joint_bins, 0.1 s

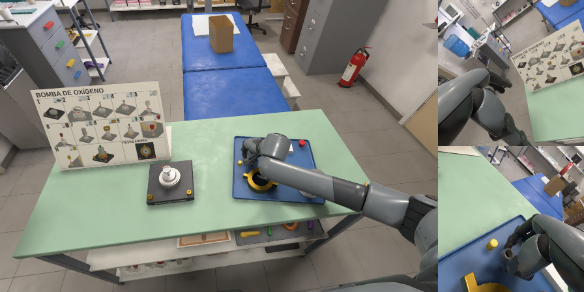R joints 25 50 -55 98 20 -47 53, 581 -191 21, 0 0 -100, 98 17 0, 6, tips 17 31 123, 25 63 124, 6 44 72, -13 40 64. L joints -23 71 63 142 82 -103 44, 358 422 456, -1 0 -100, -95 -30 1, 96, tips 17 13 122, 29 -106 123, 6 -107 125, -18 -107 121. Torso joints 768. Base. Head -8 50. Camera 126 -10 678, 63 -9 -77, -14 -99 0

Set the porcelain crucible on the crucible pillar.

128 128 128 128 128 128 128 0 128 128 128 128 128 128 128 128 127 128 128 127 128 128 128 128 128 128 128 255 128 128 128 128 128 128 128 128 128 128 128 128 128 128 128 128 128 128
